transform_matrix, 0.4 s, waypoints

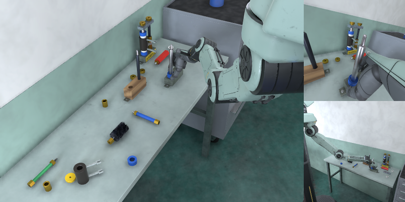R 649 -480 54, 29 30 -91, 72 -69 0, 27, tips 21 24 148, 20 86 149, 8 54 76, -13 52 68. Base. Camera -45 519 952, 48 -58 -66, -79 -61 -3
matrix: 0.627 0.721 0.294 0.649 0.654 -0.693 0.304 -0.480 0.423 0.001 -0.906 0.054; gripper: 0.027; thumb: 0.021 0.024 0.148; index: 0.020 0.086 0.149; middle: 0.008 0.054 0.076; ring: -0.013 0.052 0.068
base: 0.000 0.000 0.000

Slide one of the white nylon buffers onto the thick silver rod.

matrix: 0.627 0.721 0.295 0.630 0.654 -0.693 0.304 -0.498 0.423 0.002 -0.906 0.111; thumb: 0.019 0.024 0.149; index: 0.019 0.088 0.150; middle: 0.008 0.052 0.085; ring: -0.013 0.051 0.074
